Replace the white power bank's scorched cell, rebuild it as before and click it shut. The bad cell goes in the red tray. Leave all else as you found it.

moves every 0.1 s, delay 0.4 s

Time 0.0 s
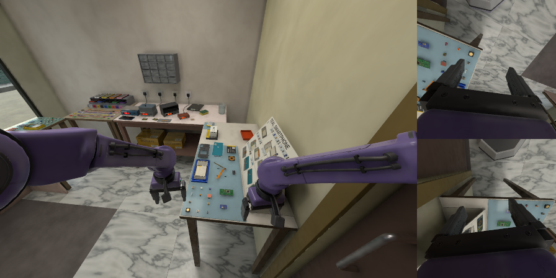C534 R543623313500600500401500488094e581513263 L462628330500600500401500488094e442520268 E494534

hold
E510502
E534508
E568516
E601524
E623530
E630532
E620529
E595523
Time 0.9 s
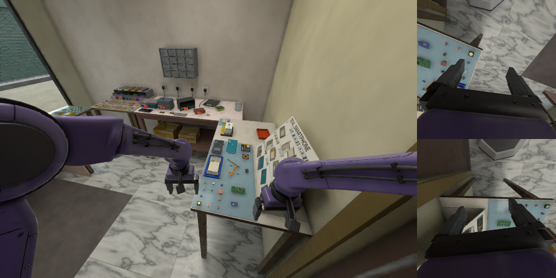C536 R556622305500600500400500505094e586512249 L480627336500600500400500505094e450519278 E503537

E559514
hold
hold
hold
hold
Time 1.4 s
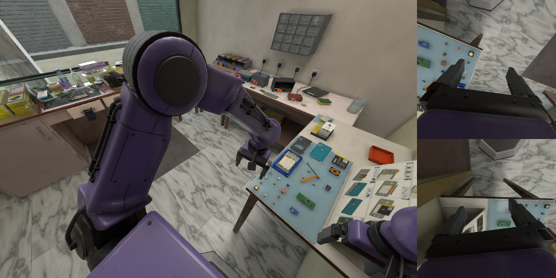C545 R590619260500600500421500561094e582509197 L545624329500600500421500562094e488516299 E538545

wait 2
E498500
E483500
E456501
E422503
E391504
E369505
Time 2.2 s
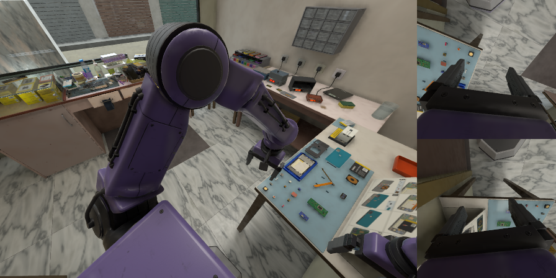C546 R592618255500600500425500566094e580508192 L552624327500600500425500566094e492516300 E542546

E359505
E362504
E379504
E408503
E444502
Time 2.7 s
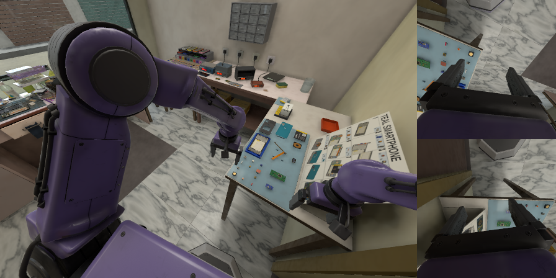C547 R574618290500600500405500531094e589508228 L509623339500600500405500531094e465515291 E518547

hold
hold
hold
hold
hold
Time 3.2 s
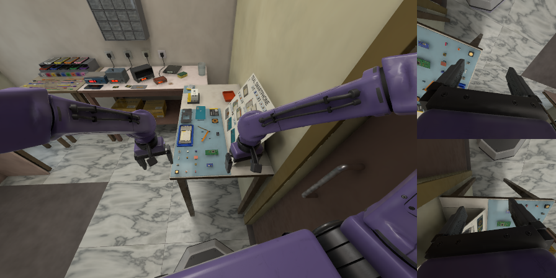C548 R528618321500600500404500472094e574508278 L446623325500600500404500472094e436515261 E484548

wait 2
B501500504
B502500510
B503500519
B503500526
B504500534
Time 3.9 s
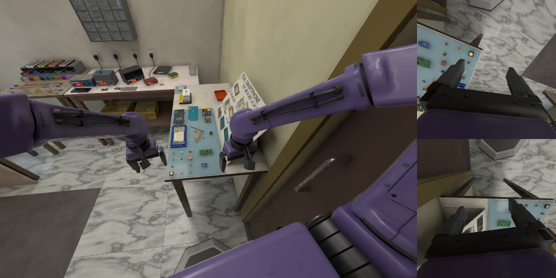C548 R525618322500600500405500468094e573508281 L442623323500600500405500468094e436515259 E482548

R499500500 L499500499 B506500540
R499500500 B507500547
B508500553
L499501500 B509500559
B510501564
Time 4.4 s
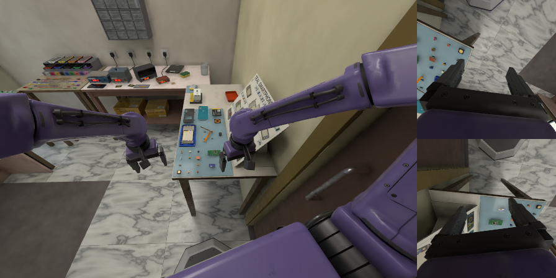C548 R525618322500600500405500468094e574508280 L442623323500600500405500468094e436515259 E482548

R499500500 B510501569
L499500499 B511501573
L499500499 B512501576
B512501580
B512501582
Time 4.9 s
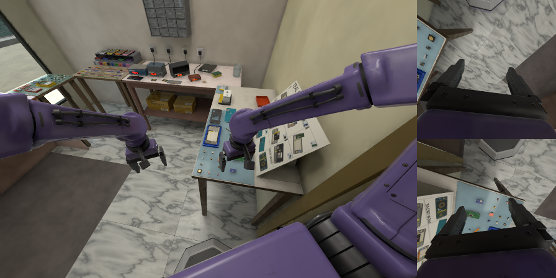C548 R524618322500600500405500468094e574508279 L442623323500600500405500468094e437515260 E482548

R499500499 B512501584
B513501584
B513501585
B513501585
B512501584
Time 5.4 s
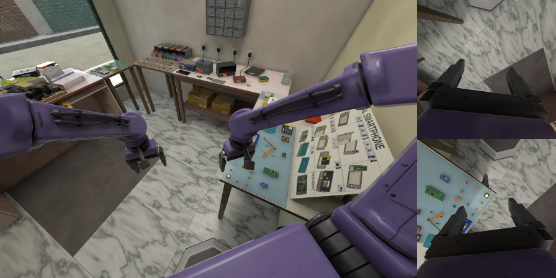C548 R524618323500600500405500468094e574508278 L442623323500600500405500468094e437515260 E482548

B512501582
B512501579
B512501576
B511501572
B510501568
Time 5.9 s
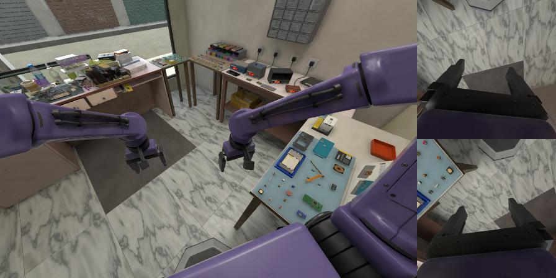C548 R524618322500600500405500468094e574508278 L442623323500600500405500468094e437515259 E482548

B509501564
B508501558
B508501552
R501500500 B507501546
L501500501 B506501539
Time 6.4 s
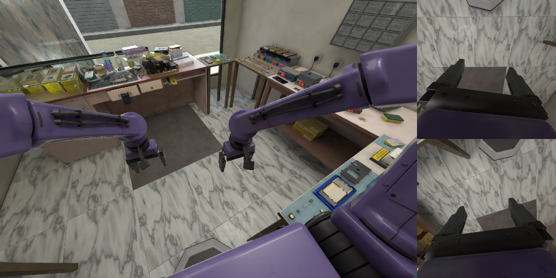C548 R524618322500600500405500468094e574508279 L442623323500600500405500468094e436515259 E482548

B505501532
R501500499 B504501525
B502501518
R502500499 L501500500 B501501510
hold
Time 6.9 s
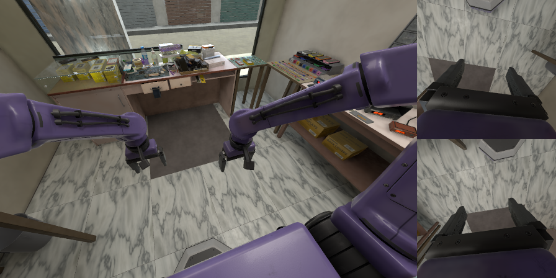C548 R524618322500600500405500468094e573508280 L442623323500600500405500468094e436515259 E482548

B503501497
B507501492
R499501501 L500501501 B512500485
B516500479
R500501502 B520500474
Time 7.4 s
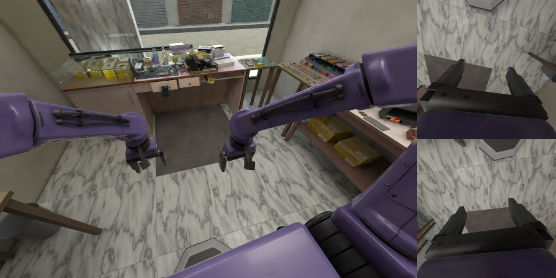C548 R525618322500600500405500468094e573508281 L442623323500600500405500468094e435515259 E482548

B524500469
R501500500 L501500501 B528499463
B532499457
B536499454
B540498450
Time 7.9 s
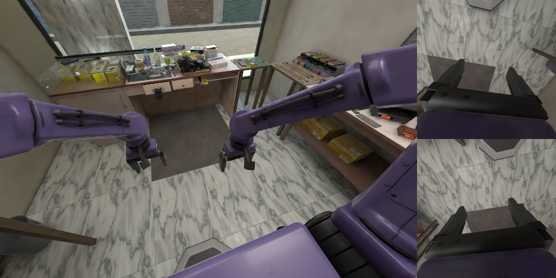C548 R525618322500600500405500468094e572508281 L442623323500600500405500468094e436515257 E482548

B544498444
B547497441
R501501501 B550497438
B554496435
B557496432
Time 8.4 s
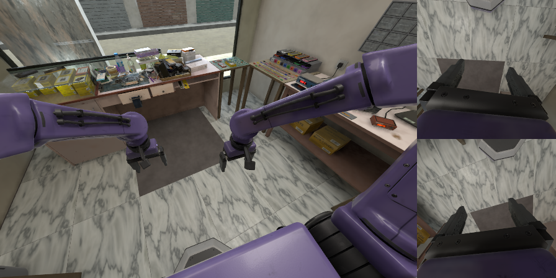C548 R525618322500600500405500468094e572508280 L443623324500600500405500468094e436515255 E482548

L501501501 B560495429
B562495427
B565494426
B567494425
B569494423
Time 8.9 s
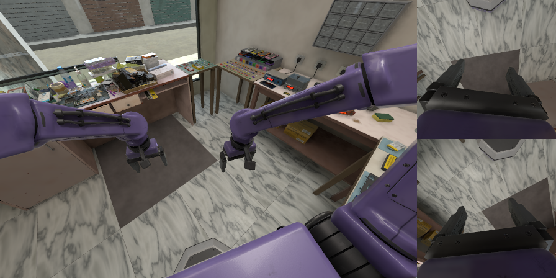C548 R525618323500600500405500468094e573508280 L443623324500600500405500468094e436515254 E482548

R501501500 B570494422
B572494419
B573493418
B574493417
B575493417
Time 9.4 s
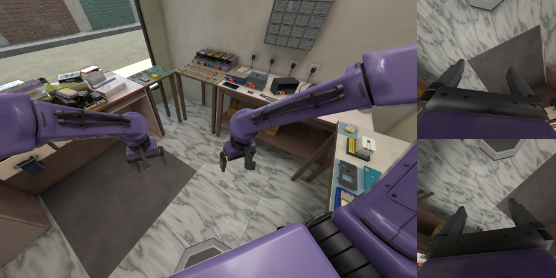C548 R525618322500600500405500468094e573508279 L443623324500600500405500468094e436515253 E482548

B576493417
R501500500 B577493415
B577493415
B576493415
B575493415
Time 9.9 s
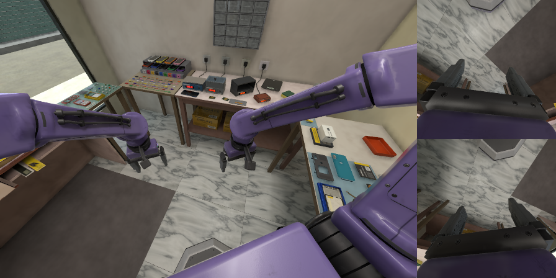C548 R525618322500600500405500468094e573508279 L443623324500600500405500468094e436515253 E482548

B575493416
B575493418
B574493420
B572494422
B570494424
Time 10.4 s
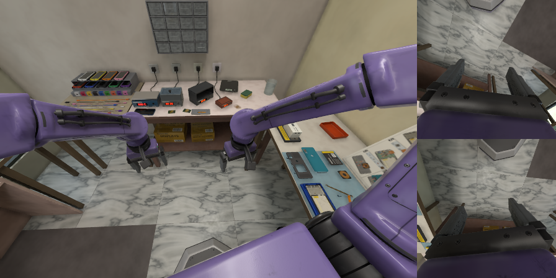C548 R525618322500600500405500468094e573508279 L443623324500600500405500468094e436515253 E482548

B569494426
B567495429
B565495432
B562496434
B560496437
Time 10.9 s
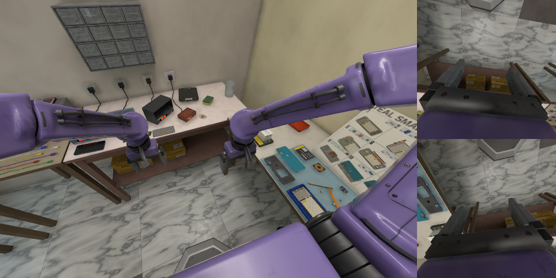C548 R525618322500600500405500468094e573508279 L443623324500600500405500468094e436515253 E482548

B557497441
B554497443
R500500500 B551497446
B548498449
B545498454
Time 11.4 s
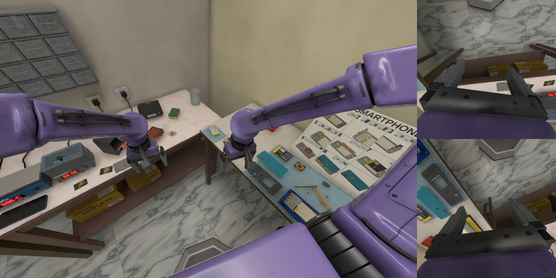C548 R525618322500600500405500468094e573508279 L443623324500600500405500468094e436515254 E482548

R500500499 B541499457
B538499461
L500499499 B534499465
B530499468
B526500474
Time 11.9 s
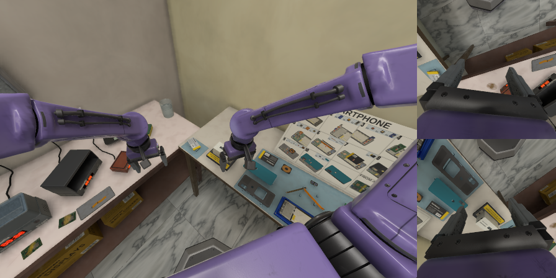C548 R525618322500600500405500468094e573508280 L443623324500600500405500468094e436515255 E482548

B522500479
L499500498 B518500482
R499500499 B514500484
B510500488
B505500492
